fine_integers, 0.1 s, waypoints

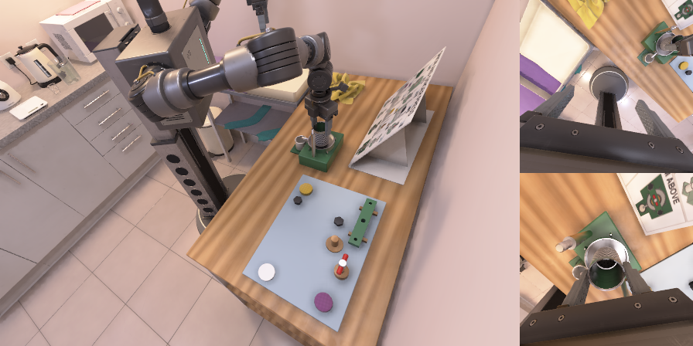R 537 -134 138, 0 0 -100, 63 -77 0, 58. L 367 121 413, 0 0 -100, 0 -100 0, 110. Camera 484 -844 766, -19 63 -76, 98 7 -19
53744,-13412,13810,-29547,-10581,-16,5814,36740,12140,41317,-31410,-14,22,11000

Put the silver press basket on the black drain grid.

53817,-13469,12871,-29634,-10573,87,5277,36743,12121,41320,-31410,-20,20,11000
